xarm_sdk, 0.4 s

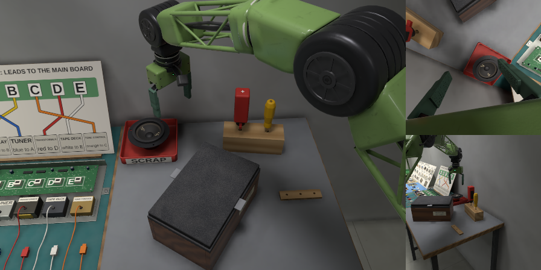R 1053 64 211, -1 1 -100, -9 100 1, 104. Base. Camera 423 446 840, 55 -42 -72, -63 -78 -2
arm.set_servo_cartesian([1053.0, 64.0, 211.2, 179.6, -0.5, -174.6])
arm.set_gripper_position(849)
base.move(0.0, 0.0, 0.0)

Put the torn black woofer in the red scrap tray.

finish()
